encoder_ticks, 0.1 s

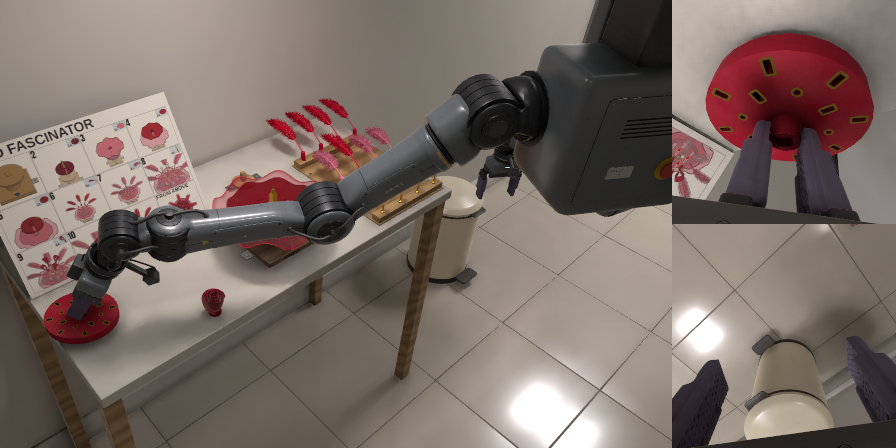R joints 16 -4 -14 74 4 -90 11, 509 -126 647, 0 0 -100, 0 100 0, 94. L joints 4 49 96 49 -3 -68 -17, 46 988 847, 11 50 -86, -97 22 1, 23. Torso joints 364. Base. Camera -804 737 1703, 75 -21 -63, -23 -97 5
2224,2001,1884,2885,2094,1029,2172,94,2090,2607,3146,2607,2018,1271,1855,23,364,0,0,2048

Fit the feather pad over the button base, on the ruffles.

2225,2001,1885,2885,2094,1028,2172,94,2107,2556,3140,2726,2009,1266,1857,15,364,0,0,2048
